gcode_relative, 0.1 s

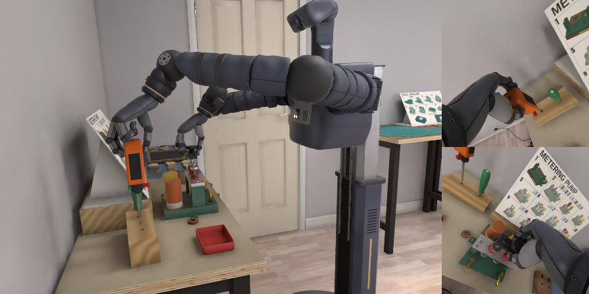R 509 -56 197, 0 0 -100, 100 1 0, 22, tips 15 27 124, 21 65 125, 4 64 125, -12 63 122, -28 60 109. L 686 222 277, 2 -1 -100, -100 -4 -2, 36, tips 16 -21 124, 25 -72 125, 6 -72 125, -10 -43 56, -22 -42 51. Base. Camera 644 989 426, -22 -95 -20, -97 23 -5

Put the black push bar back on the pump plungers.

T1 G91 G1 X-0.1 Y0.5 Z-3.1 A0.0 B0.0 C0.0 S7.5
T2 G91 G1 X0.0 Y0.0 Z0.0 A0.0 B0.0 C0.0 S21.0
